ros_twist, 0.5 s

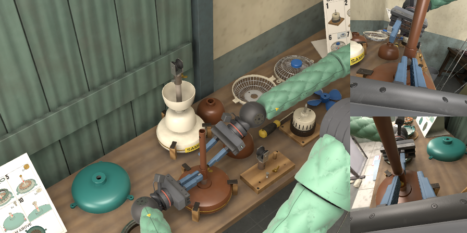R 532 372 153, -12 90 -41, 98 18 12, 37. L 501 424 124, 19 -98 0, -98 -19 0, 9. Camera -432 891 1440, 65 -28 -70, -45 -89 -6

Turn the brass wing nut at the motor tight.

right_twist: {linear: {x: 0.003, y: 0.000, z: -0.085}, angular: {x: 0.00, y: 0.00, z: 0.00}}
right_gripper: {position: 0.036}
left_twist: {linear: {x: 0.001, y: 0.000, z: -0.001}, angular: {x: 0.00, y: 0.00, z: 0.00}}
left_gripper: {position: 0.000}
